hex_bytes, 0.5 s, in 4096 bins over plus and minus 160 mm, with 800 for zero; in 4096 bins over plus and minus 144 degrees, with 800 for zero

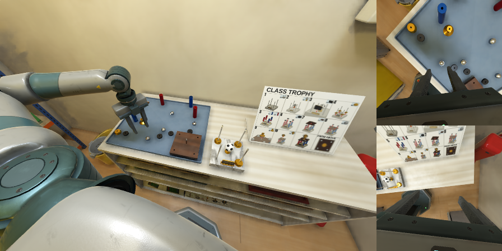R 549 243 167, 0 100 0, 88 0 -47, 128. L -238 480 406, 1 100 0, 71 0 70, 52. Head 28 49. Camera 599, 0 75 66, 100 0 0

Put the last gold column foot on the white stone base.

800800800800800800000D385AF9508017FE6F4983800800
